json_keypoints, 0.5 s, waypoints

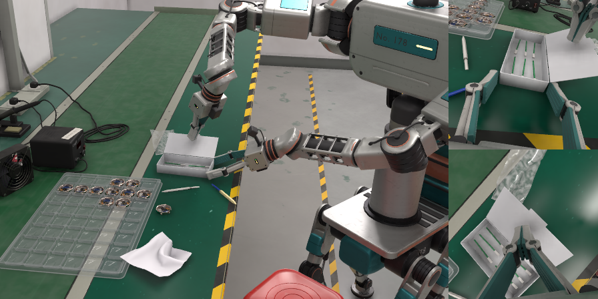R 575 -433 839, 5 -44 -89, -99 -12 0, 0. L 575 -315 771, 59 -69 -42, -76 -65 1, 86. Camera 1524 866 1586, -57 -69 -44, -78 63 2
{"right": {"points": [568.6, -379.2, 945.9, 585.1, -431.3, 838.5, 565.2, -433.8, 838.6]}, "left": {"points": [504.9, -232.2, 820.7, 535.2, -349.6, 770.9, 615.6, -281.0, 770.2]}}

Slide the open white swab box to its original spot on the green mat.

{"right": {"points": [610.3, -324.4, 946.2, 652.7, -356.8, 836.1, 610.0, -378.6, 836.5]}, "left": {"points": [488.4, -211.9, 836.7, 509.3, -337.4, 787.0, 608.5, -252.8, 786.1]}}
